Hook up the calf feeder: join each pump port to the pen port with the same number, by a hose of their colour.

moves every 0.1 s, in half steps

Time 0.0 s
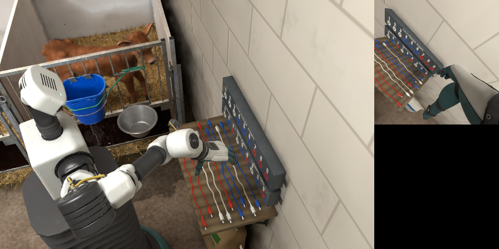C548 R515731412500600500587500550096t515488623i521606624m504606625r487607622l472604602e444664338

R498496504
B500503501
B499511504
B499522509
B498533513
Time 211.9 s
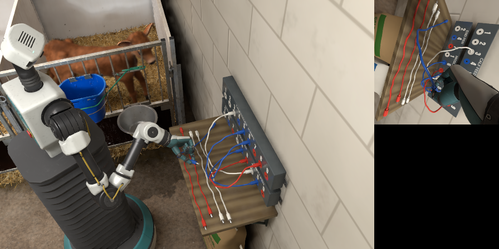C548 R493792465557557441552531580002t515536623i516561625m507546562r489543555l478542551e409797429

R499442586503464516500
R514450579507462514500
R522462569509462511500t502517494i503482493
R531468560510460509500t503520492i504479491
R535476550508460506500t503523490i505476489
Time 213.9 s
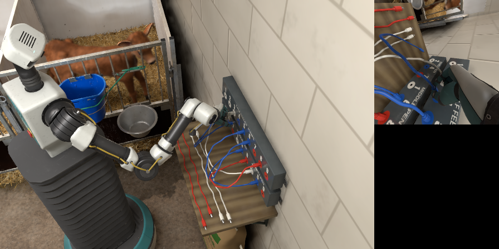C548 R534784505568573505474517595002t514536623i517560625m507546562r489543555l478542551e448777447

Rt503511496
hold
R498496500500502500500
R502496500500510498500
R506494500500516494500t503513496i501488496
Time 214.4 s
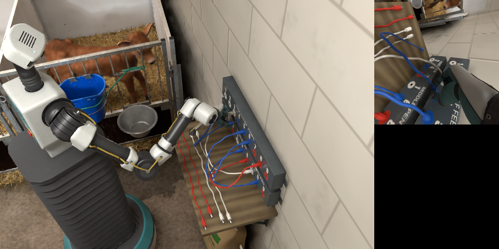C548 R535784505568573504476518596002t515535623i517560625m507546562r489543555l478542551e448777447

R506496502500518494500
R506496502500514494500
R508496504
R510496503
R508496502
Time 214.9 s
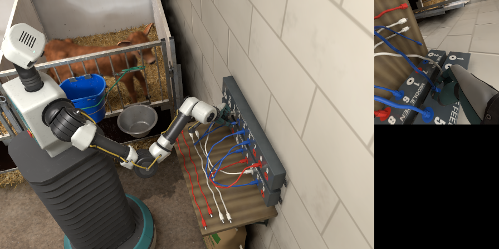C548 R537784505571570497486518597002t516536623i516560625m507546562r489543555l478542551e447779451

R504496502
Rt501516494i502485494
Rt502519493i503482493
Rt502522491i504479491
Rt502525489i504476489
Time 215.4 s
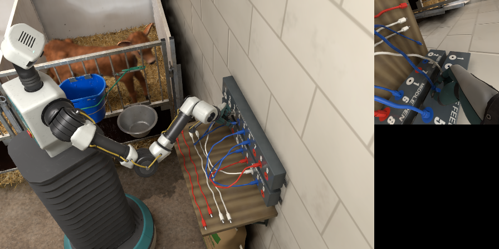C548 R538784505571571498486518597002t517536623i516560625m507546562r489543555l478542551e447779451

Rt502528487i503473487
Rt503521491i500478490
Rt503513496i498486495
Ri499486495
Rt504511496i499487495
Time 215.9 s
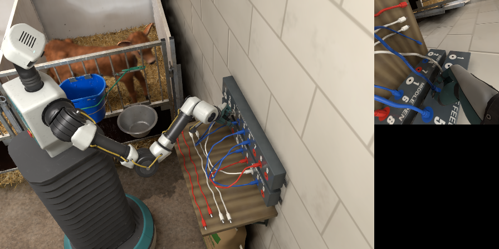C548 R538784505571570498486518597002t515536624i516560625m507546562r489543555l478542551e447778452

R498496500500502500500t504514495
R500496500t504512496i501488496
R504494500t504514495i502487495
R508494500t504517494i503484494
R512494501t503521491i503480492
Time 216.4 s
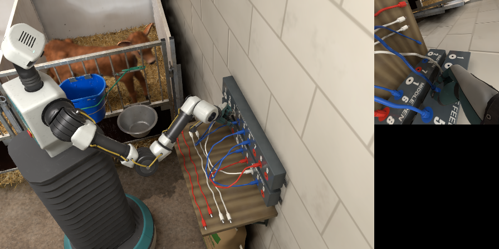C548 R538784506571571497486518597002t516536624i516560624m507546562r489543555l478542551e448778452

R514496503t503524490i503478491
R516494503t504527488i504475489
R512496501t504529486i503472486
R508496502t504529486i502471486
Ri505472486
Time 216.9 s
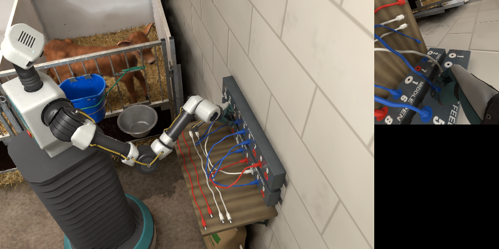C548 R540783506570571497486518597001t516537623i517560624m507546562r489543555l478542551e449777454

hold
R508496498
hold
hold
R504496498t502518493i503482493
R502496500t500503499i500497499
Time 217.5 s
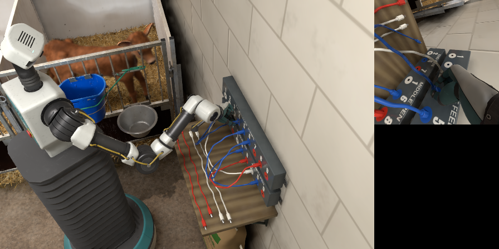C548 R540783506570571497486518597001t516536623i516560624m507546562r489543555l478542551e449777454

Rt500498500i500502500
R500496500500500498500i500501500
R490498497500494502500
R478498495500486504500
R470498492500482506500
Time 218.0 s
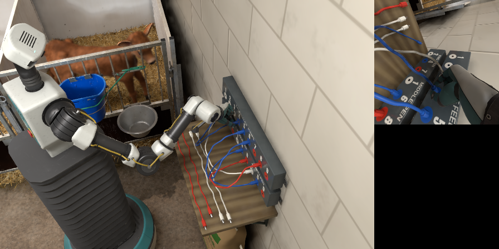C548 R539784506570572500482518597005t516534623i516563625m507546562r489543555l478542551e449777452

R470498492498484506500
R480498497498490504500
Rt500497500i500499500m500499504r500499504l501498503
R496498502500498500500t499497501i500500501l500499503
Rt499501501i500498501m499498511r501498510l501498508
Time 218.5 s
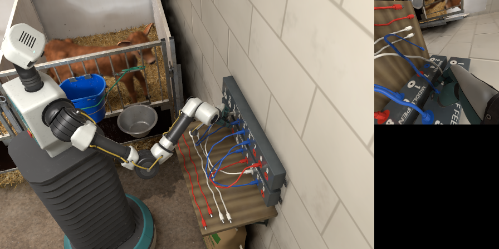C548 R536784505568573505474518595006t516532624i516562625m507545565r490542558l478541553e449777448

Ri500497501l501498507
Rt499500500i500499500r500499505
Rt500507498i501492497m500501501r499500500l500500501
Rt500501500i500498499m500501501r499500500
R500496502t501508498i501491498m500500499r500500499l500500499
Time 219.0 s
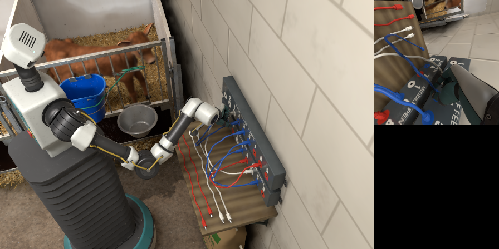C548 R535784505568573505473518595000t515536624i516557624m506544573r490540566l479539559e449777448

R502496502t502514495i503485495m500500497r500500497l501500497
R506496502t501511496i502489496
R510496501t501514495i502487495m500500497r500500497l501501497
R514494501t501516494i502485494m500500497r500500497l501501498
R518494503t501518493i503483492m500500497l500500498
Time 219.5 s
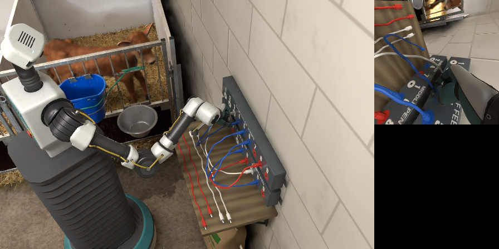C548 R536784505567574505473518595000t517537623i517555625m506544570r490540561l479540555e449776449

R522494503t501520492i503481491m500500497r500501497l500500498
R524496505t500521491i500480490m500500497l500500498
R526496507m500500497r500501497l500501498
R530496508m500500497l500501498
R528498507r500501498
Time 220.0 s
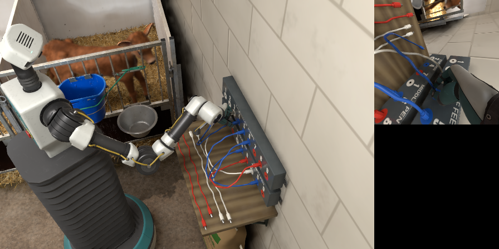C548 R538784505567574505473518595000t518538623i518556624m506544565r490541557l478541552e451774451

R528498505t500520492m500501498l500501499
hold
Rr500501499
R526498505
hold
hold
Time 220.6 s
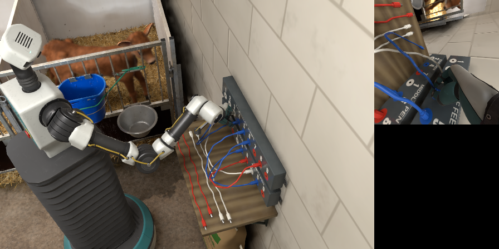C548 R539784506566575505473518595000t519539623i518556625m506545563r490543556l478542551e451774453

R518498503t499517494i502481492m500500501r500500501
R510498503t497507498i500492497m500499505r500500503l501499503
R504498500t497495501i499504500m500499506r500498508l501497505
R498492500t496491502i498509501m500499509r500499506l500498504
R486476501t496490502i497509501r500499503
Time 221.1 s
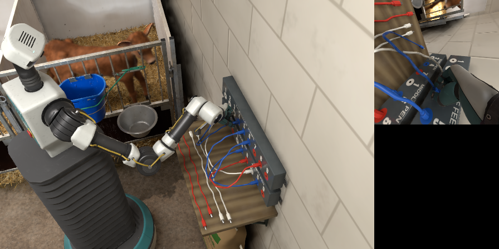C548 R539783506567574505473518595005t516532624i516562625m506543571r490541563l478539556e451775450

R472458501t498492501i498508501m500500505r500500502l500500502
R468450502502506502500t499498500i499502500
R470450502504512506500r500500502l501500502
R478450503505520510500t500501500i500499500r500500502l501500502
R482452505505528512500i500499500
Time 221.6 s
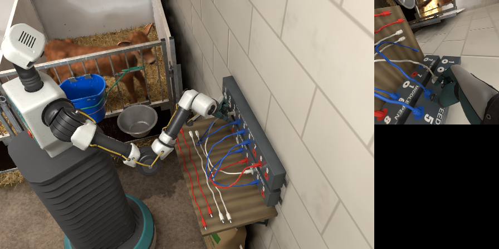C548 R533772505564577501482514597011t514528625i515566625m506543575r490541566l479539559e451774450

R483460509507532516500r500499501
R481468515511534517500
R481476521511534517500
R481482525513536517500
R480486529513536517500
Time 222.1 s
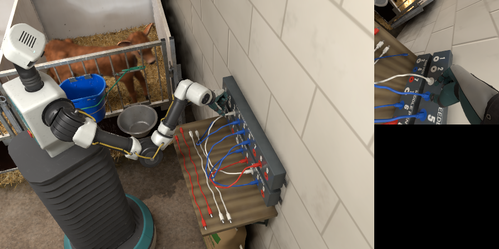C548 R528767510551586491511504599011t514529625i515565626m506543575r490540566l479539559e451773460

R480490531513534517500
R482492533513534517500
R484494533513534515500
R484496533511536515500
R482496533511536513500
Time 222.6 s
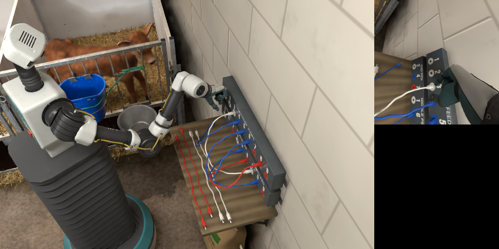C548 R524766518535593488540497592011t514529625i515565625m506543575r490540566l479539559e448774473

R482496535513536513500
R484498535513536511500
R484498535513536511500
R484500533513536511500
R484500535514536509500
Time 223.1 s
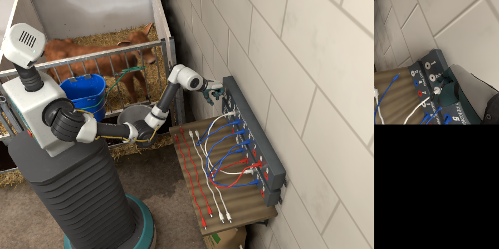C548 R520767526521597490567492574011t514529625i515565625m506543575r490540566l479539559e443774485

R482502535514536509500
R482504535516536507500
R482506535516536507500
R482508535516536507500
R482512533518536507500
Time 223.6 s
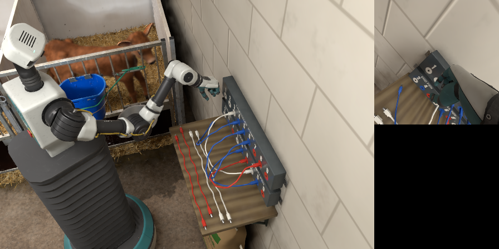C548 R516769536513599499587489548011t514529625i515565625m506543575r490540566l479539559e436774494

R482516531518536505500
R482522531518536505500
R484526529520534505500
R485532525520534505500
R487536519520534505500
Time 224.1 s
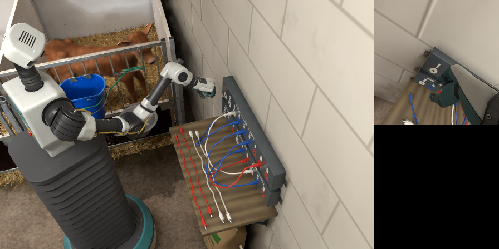C548 R513777543510599512598488517011t514529625i515565625m506543575r490540566l479539559e428776499

R487538517522534505500
R491542514522534503500
R491544510524534503500
R496546504524532503500
R500546500524532503500
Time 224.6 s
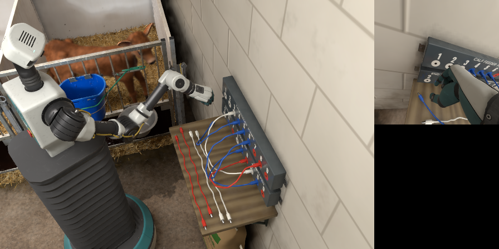C548 R512788546512595528599492486011t514529625i515565625m506543575r490540566l479539559e422781499

R504548498524532501500
R504548496524532499500
R502552494526532497500
R500550496526532495500
R496552498526530493500
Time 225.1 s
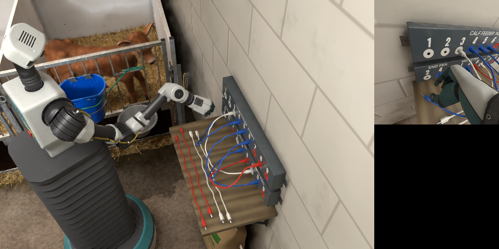C548 R514801546523587544591497458011t514529625i515565625m506543575r490540566l479539559e416787494

R494554498526530491500
R492564498527528489500
R490572497527526489500
R486572501520520491500
R482566503512512493500
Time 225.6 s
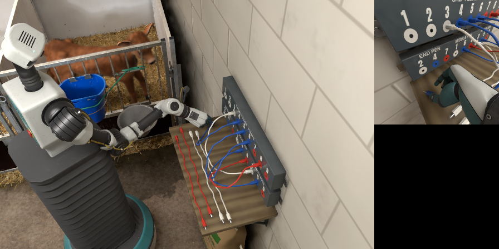C548 R512818546540575553580501440011t514529625i515565625m506543575r490540566l479539559e409792490

R482546505
R486528503500502498500
R492512502
hold
hold
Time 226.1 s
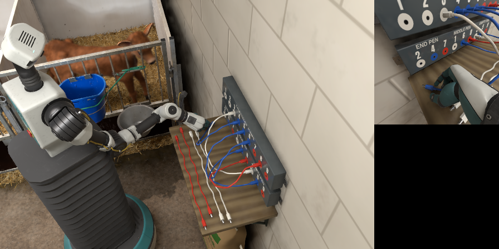C548 R510824546542574553579500439011t514529625i515565625m506543575r490540566l479539559e406794489

hold
R514502503
R528508507502496498500
R537512512
R533518512500496500500
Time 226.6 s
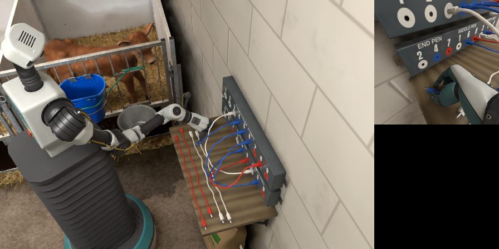C548 R516827548541573555580500440011t514529625i515565625m506543575r490540566l479539559e411792489

R520524509
R506532502500498500500
R496530500
R496520500
R496510500
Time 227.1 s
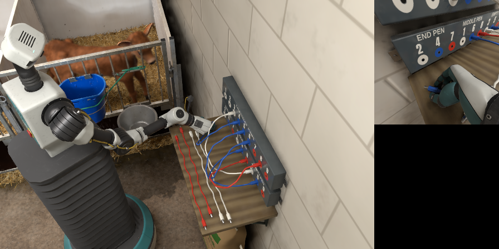C548 R518833549541573555581500441010t516529625i515565626m506543575r490540566l479539559e415790489

hold
hold
Rt499505500i500495500
hold
Rt499506500i501494500
Rt499506500i501493500
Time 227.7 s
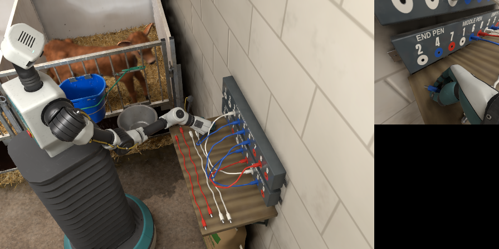C548 R518833549541573555581500441005t517533625i516562626m506543575r490540566l479539559e415790489

Rt498506499i500493499
Rt499507497i501492497m500500499
Rt500519492i503480491m500500497r500500498l500500498
Rt502530486i505470485r500500497
Rt502534484i506468484m500500497r500500497l501500497
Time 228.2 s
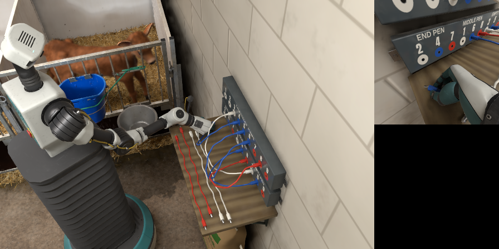C548 R518833549541573556581500441001t517535624i516559625m506544572r490540565l479539558e415790489

Rm500500497r500500497
Rm500500497r500500497l501501498
Rt502532484m500500497r500500497l500500498
hold
R498504500m500500497r500500497l500500498
R504492498500506504500
R510480497504512508500m500500497r499501498l500501498
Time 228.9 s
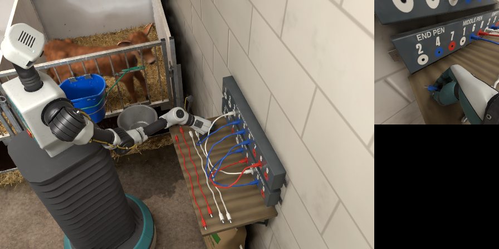C548 R518833549541573555581500441001t517536624i516558625m506544567r491540559l479539553e415790489

R514464495507518510500
R508456492509524515500t502525489i505474488m500500497r500501498l500501499
R503454488509528517500t501517494i503482493r500501498l500501499
R497458482509532519500t501516494i503483493m500501498
R493462478509532519500t501515495i503484494r500502499l500501499
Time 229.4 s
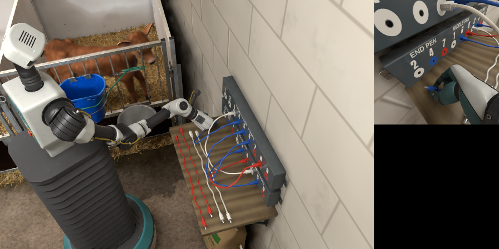C548 R521824546543574552565515425001t516535624i516559626m507544563r490541556l478541551e418786493

R489464475509534517500m500501500
R487466473509534517500t501519493i503481492
R488466469511534517500t502522492i503478491r499501500
R494466464511534515500t503525490i505475489
R504466458509532515500t503528488i505473487
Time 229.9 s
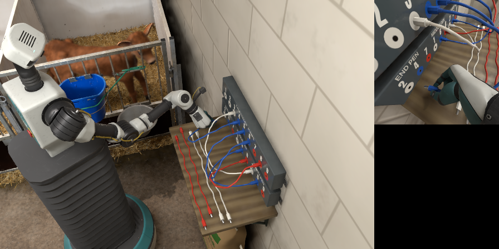C548 R519817538546576546537530412002t516535624i516559625m507545562r490543556l478542551e421784495

R522478463505524510500t503531486i506470485
R538492472502514506500t504532484i507468483
R535506486t503525489i504474488
R524506497t502517494i503482493m500500499r500501499
R508504502t501514495i502484494
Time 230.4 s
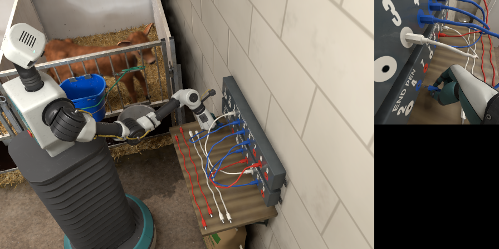C548 R526815532547577542525534409001t516536624i516559626m507545562r490543556l478542551e429780494

hold
Rt502516495m500500501
hold
hold
hold
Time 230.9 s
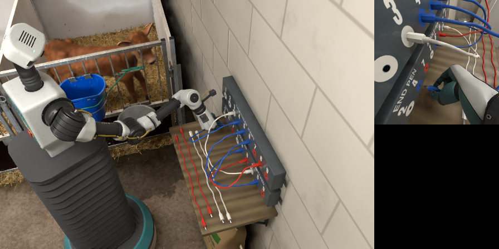C548 R527816532547577542525534409002t516535625i516559625m507545563r490544555l478542550e429780494

R506496504502504498500
R514496509502506496500
R518496509
R514496507500502498500
R512494505
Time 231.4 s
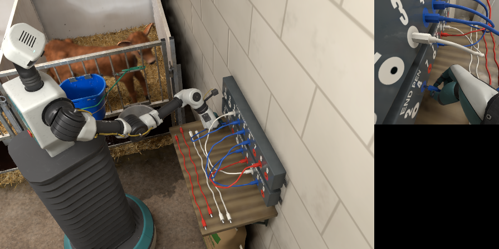C548 R530816534550576541523534409002t516535625i516559625m507545563r490544555l478542550e432776496

R512494505
R512494505
R512494507t503519493i503482493r500499500
R512494509t504523491i504478491
R510494509t504526489i505475489
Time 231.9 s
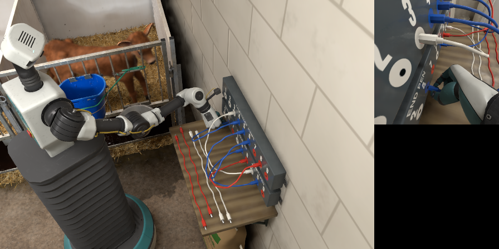C548 R533816535550576541523534409002t515536624i516559625m507545563r490543556l478542550e434773498

R508492506t505528488i506472487
Rt506531486i506469485
Rt506532484i507468483
hold
Rt506531485
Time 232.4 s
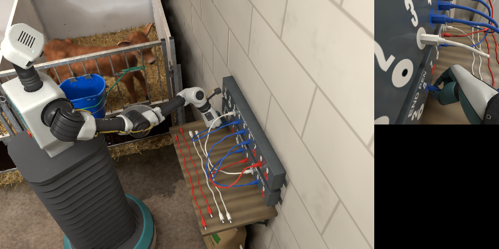C548 R533816535550577541522534409001t515537624i516560626m507545563r490543556l478542550e435772498

hold
hold
R504496504t503516494i503483494
R502496504t500501500i500500501
Rt500498500i500502500
R500498502500500498500t501496500i500503499
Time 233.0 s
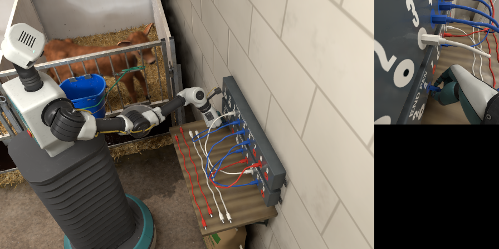C548 R534815535550576541523534409003t514536624i515563627m507545563r490543556l478542550e435772498

R488500497502500494500t501496500i500502499
R472504493503502488500
R465506488505502484500t500498500i499500500m500500502r500499502l500499501
R467504488505502484500i500499500m500499506r500498506l501498505
R478502493503502488500t500499500m500499504r500499504l500498504
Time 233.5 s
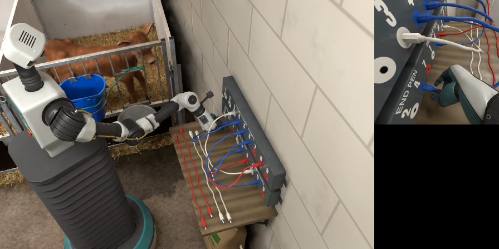C548 R528817533558569542525534410008t515531624i515564626m507544567r490541560l478540554e427781494

Rm499499507r500498504l500500504
Rm499501504r500499505l500499504
Rt500504500i500495500m500500506r500499505l501499505
hold
Ri500495500
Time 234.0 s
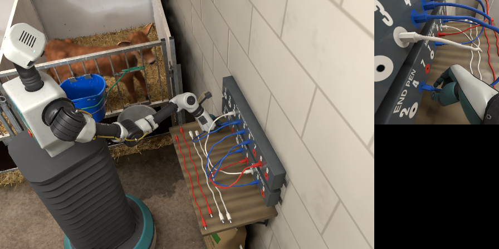C548 R528817533559569542525534409002t515534624i516559626m507544574r490540566l479539560e426782494

Rt501503500i501495499
Rt501510497i502488496m500500498r500501498l500501498
R500496500t501502499i501496499m499500500r500501500l500500499
R504496502t500502500i500499500r500500501
R506492502t501511497i502490497m500500499r500500499l501500499
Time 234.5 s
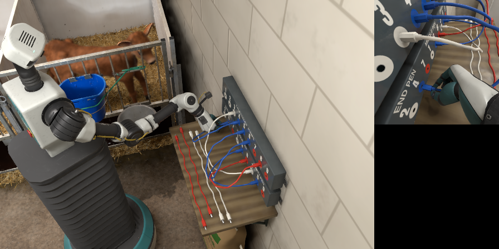C548 R529817533559569542525534409000t515536624i516556625m506544574r490540566l478539559e426782494

R508490504t502520493i503481492m501500497r500500497l501500497
R510488507t503523491i504478490
R513486511t503522491i503477489m500500497r500500497l501500497
R517484513m500500497r500500497
R519486513m500500497l500501498
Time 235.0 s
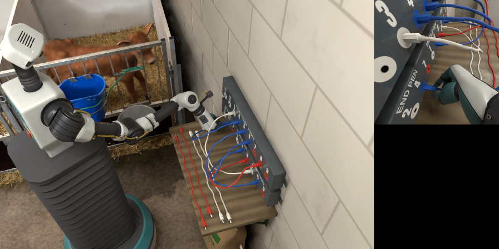C548 R529817534559570541524534409000t513539623i516555625m507544569r490540561l479539555e428780495

R523486515m500500497r500500497l500500498
R527486515m500500497l500500498
R529486516
R525484513m500500497r500501498l500501499
R523482513
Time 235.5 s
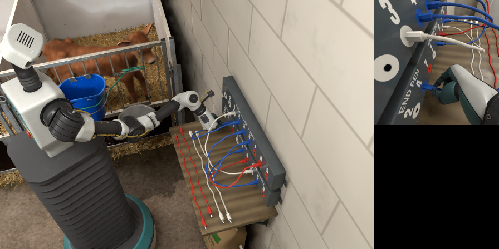C548 R530817534558570541523534409000t513539623i516556625m507544565r490541558l479540552e430778496

hold
Rm500501498r499501499l500501499
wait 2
R517486511t504518493i504479491m500500501r500501500
R512490507t503507497i502491496m500500502r500500502l500499501
R506494502t502494500i499504499m500499506r500499505l501498506
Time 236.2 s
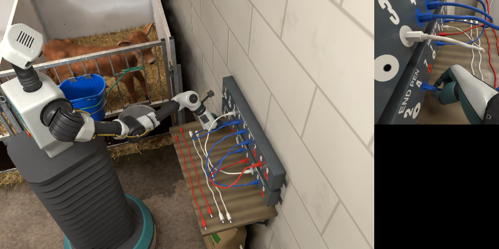C548 R530817534559570541524534409000t513539623i516556625m507545564r490542557l478541551e429778496

R500492498t502490501i499509500m499499510r500499508l501498507
R491474489t502490502i499510501r500499507
R479458485t501492501i499508501l500500503
R466456496t500498500i499502500m500500502
R463460516498498502500i500499500
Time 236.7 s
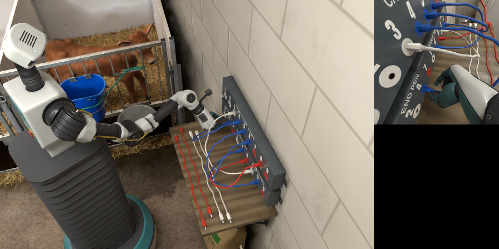C548 R528811532559569542525534409013t515528624i515566625m506544574r490540566l478539559e425782494

R458452534494494506500
R456434538490488507500
R458416528483482513500
R463404512479478517500
R468396498477474517500
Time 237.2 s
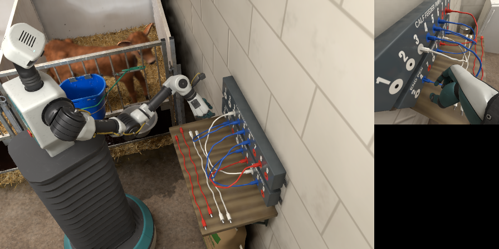C548 R518798539550576541531528409011t515528624i515565625m506544574r490540566l478539559e423778501

R467400488477472515500
R468408470475470511500
R466418452474472507500
R470438430470474504500
R474458417468476502500
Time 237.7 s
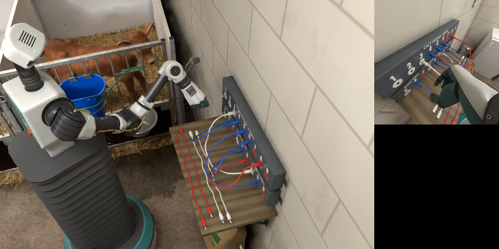C548 R509775529532589532552511416011t515528624i515565625m506544574r490540566l478539559e424776503

R483476407466476500500
R487486403466476500500
R491496401468476502500
R493500404468476502500
R495504406468476502500
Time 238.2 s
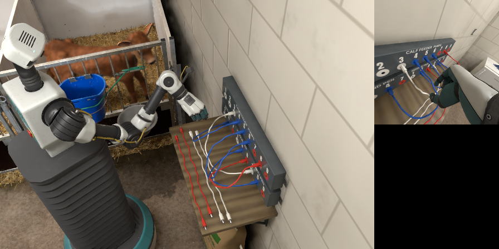C548 R507772505526596512569490428011t515528624i515565625m506544574r490540566l478539559e426784490

R495506404468474502500
R495508404470474504500
R495510404470474504500
R497512404468476504500
R497512404468476504500
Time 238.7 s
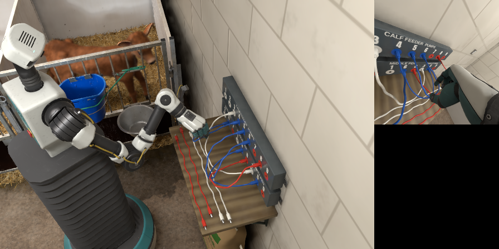C548 R506776479522597491584476451011t515528624i515565625m506544574r490540566l478539559e429792465

R499512406470478506500
R499512408468478508500
R499512414467480510500
R498514418465484512500
R500514424465488514500
